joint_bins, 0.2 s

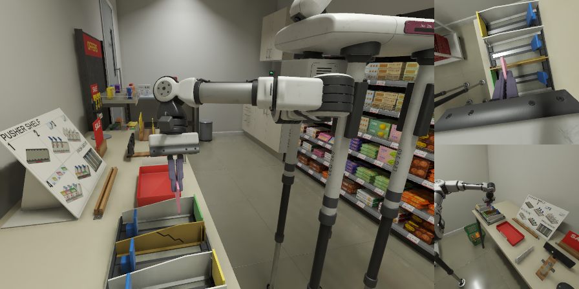R joints -83 103 88 107 -82 -99 63, 655 318 144, -4 41 -91, 100 8 -1, 3. Torso joints 665. Base. Camera 655 819 404, -17 -94 -30, -98 17 3

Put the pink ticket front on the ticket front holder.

154 128 130 121 125 122 110 0 128 128 128 128
